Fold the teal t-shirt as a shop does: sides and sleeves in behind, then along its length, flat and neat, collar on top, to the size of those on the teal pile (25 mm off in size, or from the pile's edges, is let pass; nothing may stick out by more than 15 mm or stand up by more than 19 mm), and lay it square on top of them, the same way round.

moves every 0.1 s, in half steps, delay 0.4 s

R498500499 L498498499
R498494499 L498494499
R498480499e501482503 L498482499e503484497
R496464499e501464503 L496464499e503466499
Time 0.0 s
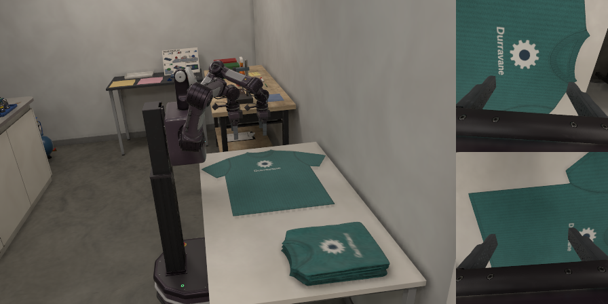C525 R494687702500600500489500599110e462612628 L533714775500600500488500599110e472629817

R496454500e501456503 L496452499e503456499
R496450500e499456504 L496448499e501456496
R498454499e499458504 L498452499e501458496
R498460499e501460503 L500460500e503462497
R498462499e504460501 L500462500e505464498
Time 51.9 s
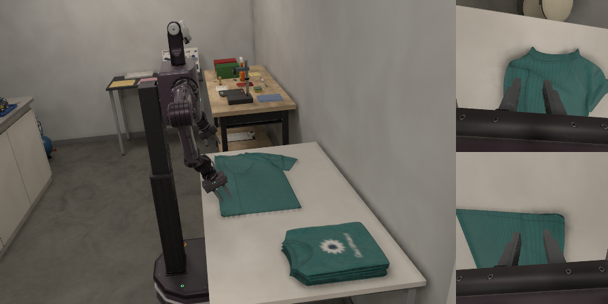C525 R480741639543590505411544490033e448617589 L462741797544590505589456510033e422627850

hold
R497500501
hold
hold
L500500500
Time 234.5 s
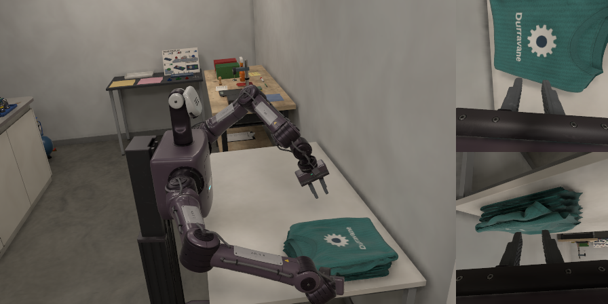C525 R566732493528554580405505530030e471663451 L576699567537593504408537489029e515619629

R494498509497490490503 L480508492500506496497
R496498511493484484500e516492502 L477510489498508493500
R495500513492480482504e521488506 L475512488499508491500
R494498515492478482500 L471514486499510491500
R492500514492478482505 L470514484499510491497
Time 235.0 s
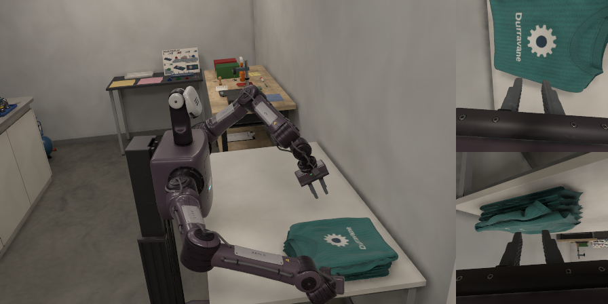C525 R566731493527553580404507528030e472663451 L575700567537593504408538490029e515619629

R492500514490480481500 L470514484499510491500
R492500514491480479500 L470514484499510491500
R492500514493478480500 L468514483499510491500
R494500515492478482503 L469516481500510489497
R494500515490478481500 L471516482500510489500
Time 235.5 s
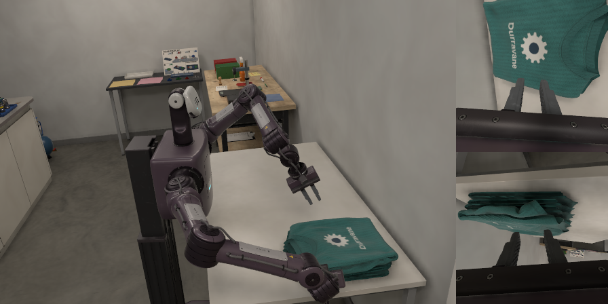C525 R565732496521555581403523509036e475660452 L568704563545589500411545498023e515618630

R494500515490478481500e519500507 L470514484499510491500
R494500515492478482500 L469514486497508490500
R492502514492478482503 L470514484497508490496
R492500514492480482500 L470514484499510491500
R492500514493480480500e510500506 L470514484499510491500
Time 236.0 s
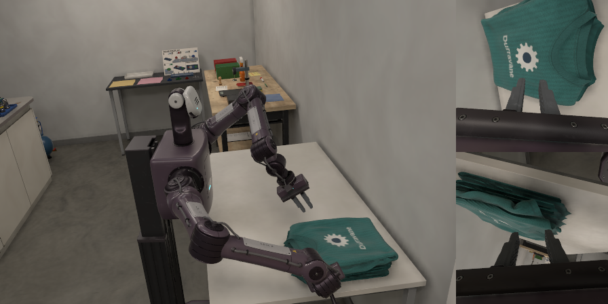C525 R564732500515558580410541487039e478658453 L560708557553585496415553506020e514618627

R494500515491478479500e514502508 L470516484499510491500
R495502513490478481500e517500505 L472516483499510491500
R495502513492478482500 L476516484499510491500
R493506512496478483500 L480516486497512490497
R494506515497476481500 L481518488497512492500
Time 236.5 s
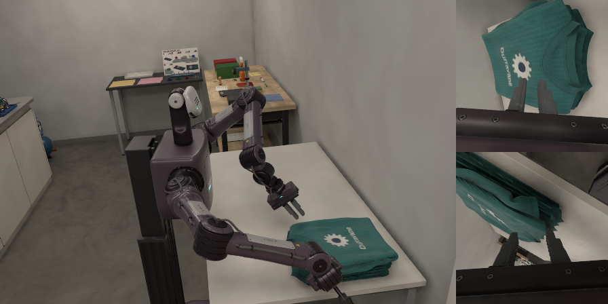C525 R563733503510561578423555467042e481658454 L553713552559580490421560512016e514619623

R495506513497476481500e520502510 L485520490498512493500
R495506513497476481500e520504510 L485520488498512493496
R493508512498476482500 L485518488496512494500
R493508512498476482500 L485518488496512494500
R495508513497478481500e517502511 L485520488497512492500
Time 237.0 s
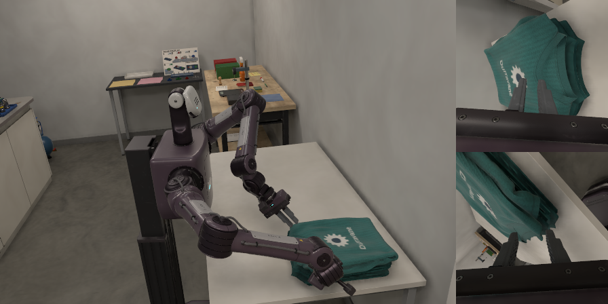C525 R562735506504565576443564448042e484657456 L547717547564574482428567519016e514620617

R495506513497478481500e517504511 L485518488497512492500
R494508510496476483500e521498513 L484518487497512492497e512522492
R496508511496476483500 L485520488497512492500e516532498
R497506514497476481500 L485520490497512492500e517532500
R494508515497476481500 L485520488497512492500e521534502
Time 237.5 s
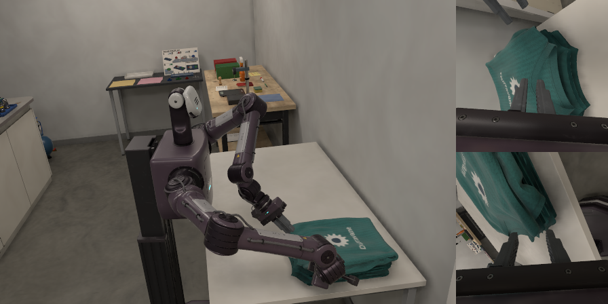C525 R561737509498566575469571437042e488657458 L543723543566570473435572526012e514623613

R493510512498478484500e515506510 L484522485497512492500e523542501
R495510513499484487500e512512507 L488526482497508492500e522550498
R496510516499490491500e510512506 L490530481495506491500e520556493
R495508517500494496500 L492532482495504491500e518558492
R495506517 L493530484496500494500e516558493
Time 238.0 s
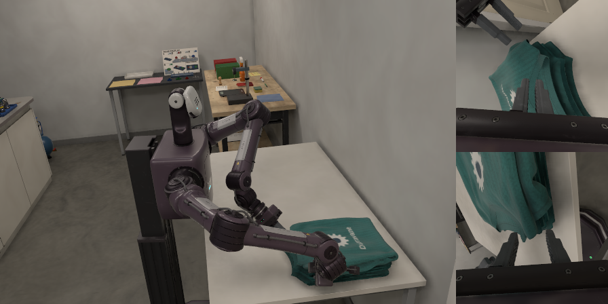C525 R560740512493570572496571430042e491656460 L540729540567564463444577530009e518630612

R494506515 L494524487498500495500e511550494
R496504511 L496520490497500497500e507536494
L496512494e502518494
R499498504 Le501504498
hold
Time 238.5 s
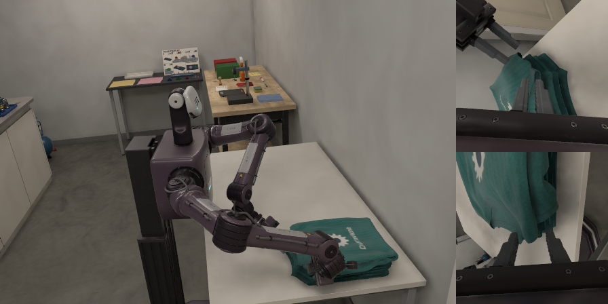C525 R559743516491570571508571430042e493658461 L538737534570558457451582530009e523645610

hold
R499500504
R497500507
R498498510498500499500
R497498512
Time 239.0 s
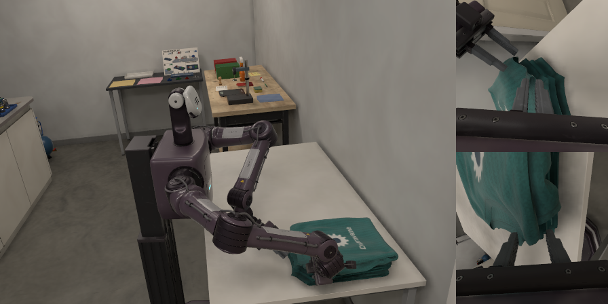C525 R559744517492570571508571430042e493658461 L538740532570556457452583529009e524650609

R497498514
R497498514
R497498512
R496498509
R497498507
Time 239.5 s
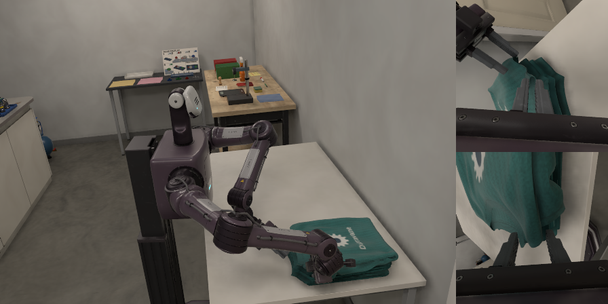C525 R559744519492571570508571430042e493658461 L538740532570556457452583529009e524650609

R498498506
hold
hold
hold
R497500501500500500494
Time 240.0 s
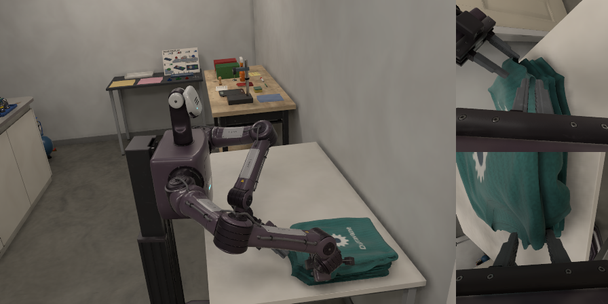C525 R559744521492571570508571430042e493659461 L538740532570556457452583529009e524650609

R497502501500500500488
R497502501
R497502501500500500482
R497502501
R500502500498500499494
R500502500
R497502501500500500491
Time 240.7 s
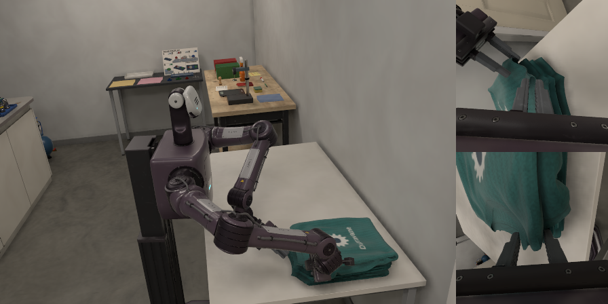C525 R559745521492571570508571430030e494659461 L538740532570556457452583529009e524650609

R497502501500500500491
R498502499500500500504
hold
hold
R499498504500500500497
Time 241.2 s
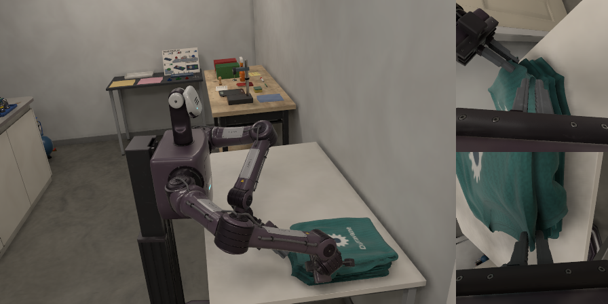C525 R559746521492571570508570429008e494659461 L538740532570556457452583529009e524650609

R499498504500500500494
R497498501500500500494
R497498501500500500494
hold
R497498503498500499503
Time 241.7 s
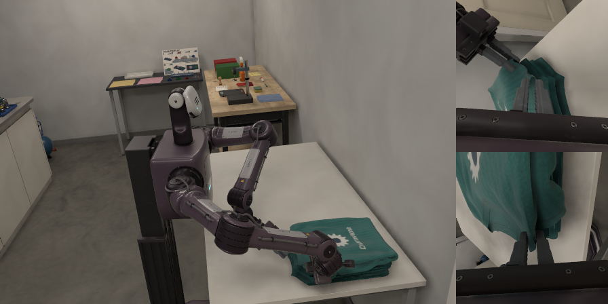C525 R559746521491571570508570429012e494660462 L538740532570556457452583529009e524650609

R497498503498500499495
hold
hold
hold
hold
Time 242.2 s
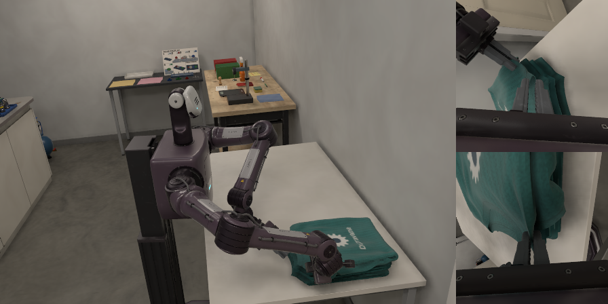C525 R559746521491571570508570429004e494660462 L538740532570556457452583529009e524650609

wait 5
R499492504503500499500
R499486504506500500500
R498482506508500501500
R500480506508500501500
R500478506511500500500
R500476506511500500500
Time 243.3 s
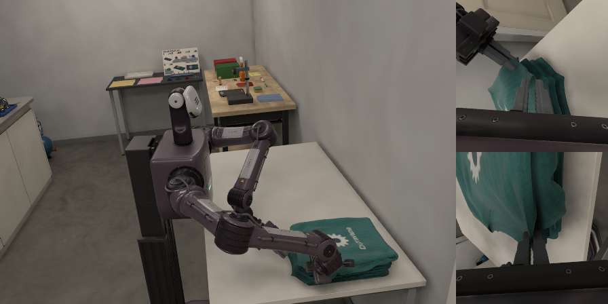C525 R559746521492571570508571430004e494660461 L538740532570556457452583529009e524650609

R499476508513500501500
R499476508513500501500
R499476508512500503500
R500476506512500503500
R500476506514500501500
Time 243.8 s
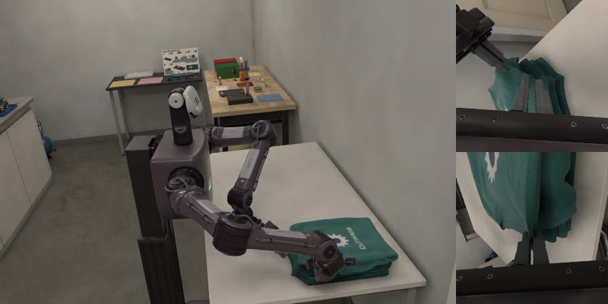C525 R560741522491564576507577436004e493660460 L538740532570556457452583529009e524650609

R502476507514500501500
R500480506511500500500
R497482507509500499500
R498486506508500501500
R498490506
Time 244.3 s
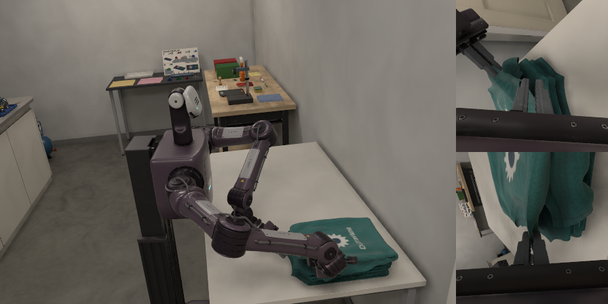C525 R560734523490554583506584446004e492661460 L538740532570556457452583529009e524650609

R499494504
R499496504
hold
hold
R499492504503500499500 L500498500500498500500e502508505
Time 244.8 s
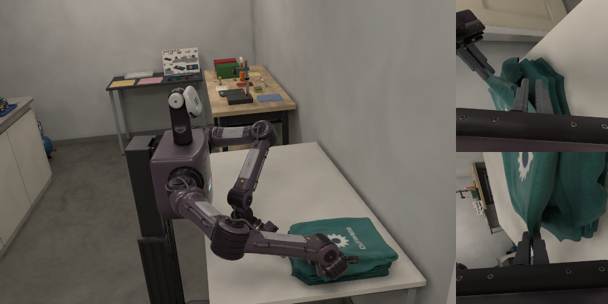C525 R560731524490548587505588453004e491662459 L538740532570556457452583529009e524650609

R500486504 L504498500502496501503e504516510
R502482505502500501500 L509496499503494503503e506518511
R503478508 L512496498502494505503e509520510
R503476508503500499500 L512498498502494505503e508520507
R502476507504500500500 L512496496503494503495e504520506
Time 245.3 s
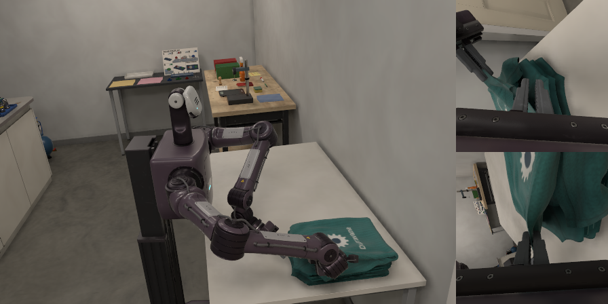C525 R561730525490547588505588453004e491662459 L538740532571557458451582529009e524651609

R502476507 L512496496503492503500
R502478507 L512498496502492505500
R502482507502500501500 L512498496
R500488506 L514500497501498503500
L519502497500498500500
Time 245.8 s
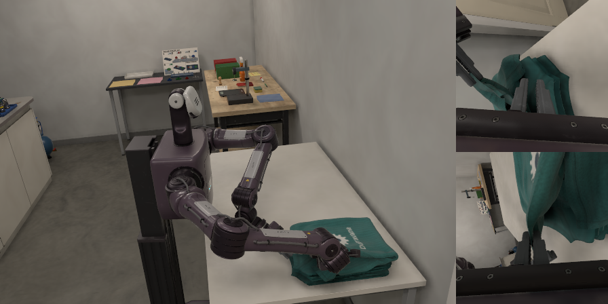C525 R562724526490545589505589455004e491661459 L542740531571561463446579528012e526656612

L519504495500500500495
L517504494500500500500
L517504496
L517506496
L519504497
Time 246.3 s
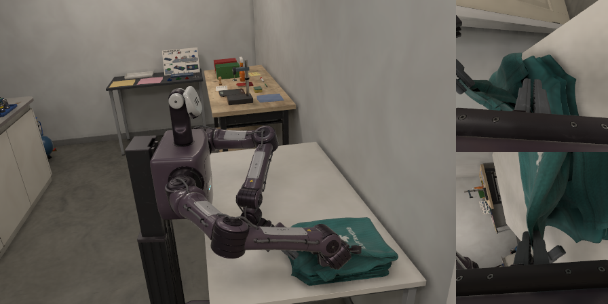C525 R563721527490544589504590456004e491661459 L547741529570563467443578527000e526657611

L517504494e500508504
L517504494e504516506
L517504496e503518510
L519504497e504514506
L519502497e500508504
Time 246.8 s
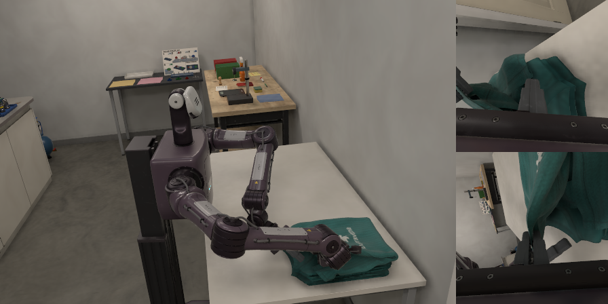C525 R563721527490544589504590456004e491661459 L552742527570563467443578527000e526657611

L519502497e501502498
L517502496
L517502494
L516502498
L513500499
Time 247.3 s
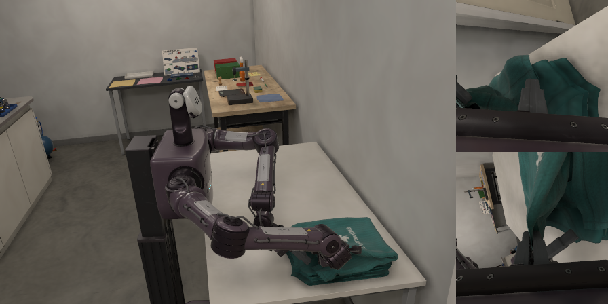C525 R563721527490544589504590456004e491661459 L558744526570563467443578527000e527661613

L509500499
L504500500
L502498501
hold
hold
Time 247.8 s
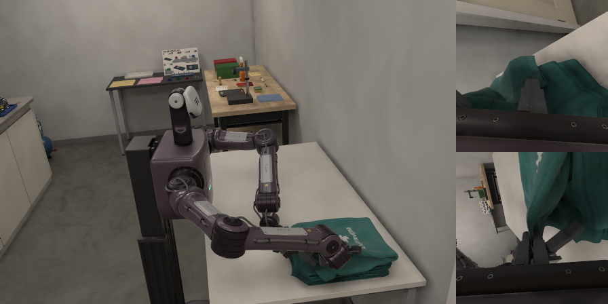C525 R563721527490544589504590456004e491661459 L563745524570563467443578527000e526660612

hold
L497500501
L499504502
L499506504
L497508503e503518503
L497508501e503526508
L499508502e504522506
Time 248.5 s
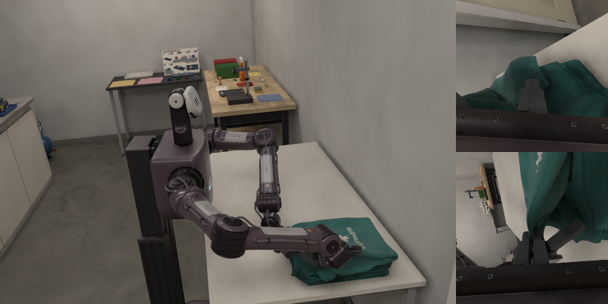C525 R563721527490544589504590456004e491661459 L564745524570563467443578527000e526660612

L499506502
L499506504
R499498502 L501508503
hold
L499510504
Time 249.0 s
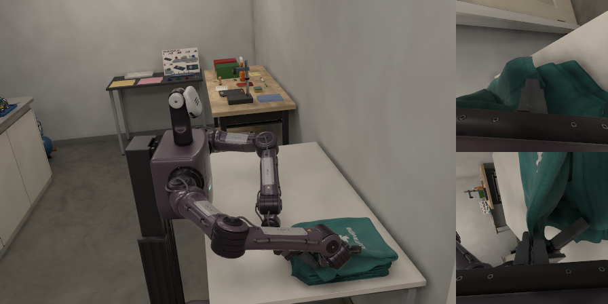C525 R563721527490544589504590456004e491661459 L564747524570563467443578527000e527664613

hold
hold
hold
hold
hold
hold
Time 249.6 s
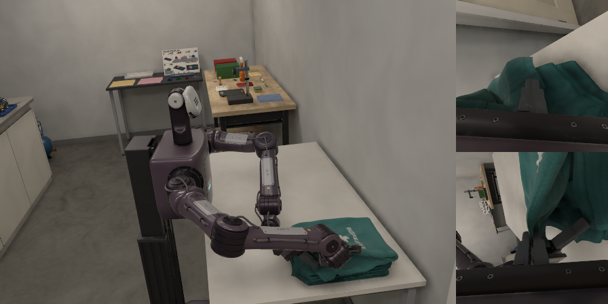C525 R563721527490544589504590456004e491661460 L564748524571562466444578526000e527665613

L500506504
L500504504
hold
L499504504
L498504506
L498504510
L497504514
L496504516
L496504516
L495504513
L495504513
